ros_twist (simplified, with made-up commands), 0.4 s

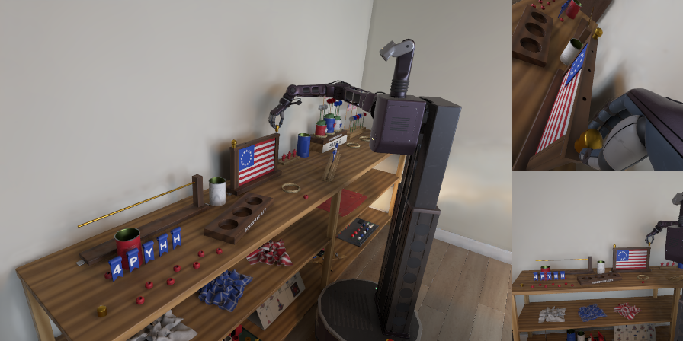R 561 -324 280, -1 0 -100, 76 65 -1, 20, tips 13 24 104, 18 56 105, 4 55 105, -11 50 102, -23 52 91. Base. Camera 391 1397 701, 15 -92 -37, -98 -17 3

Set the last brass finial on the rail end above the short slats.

twist: {linear: {x: 0.005, y: 0.002, z: -0.005}, angular: {x: 0.00, y: 0.00, z: 0.00}}
gripper: {position: 0.005}
thumb: {thumb_x: 0.000, thumb_y: 0.000, thumb_z: 0.000}
index: {index_x: 0.000, index_y: 0.000, index_z: 0.000}
middle: {middle_x: 0.000, middle_y: 0.000, middle_z: 0.000}
ring: {ring_x: 0.000, ring_y: 0.000, ring_z: 0.000}
little: {little_x: 0.000, little_y: 0.000, little_z: 0.000}
cmd_vel: {linear: {x: 0.000, y: 0.000}, angular: {z: 0.000}}
